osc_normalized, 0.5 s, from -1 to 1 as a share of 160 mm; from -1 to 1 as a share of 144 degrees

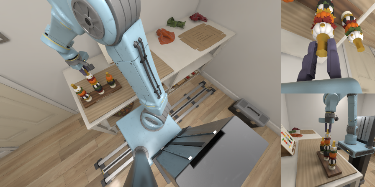R 463 201 281, 0 0 -100, -68 74 0, 18. Camera -9 148 700, 37 -27 -89, -58 -81 0

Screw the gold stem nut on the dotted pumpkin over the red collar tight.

[0.048, 0.009, -0.002, -0.001, 0.002, -0.401, 0.73]
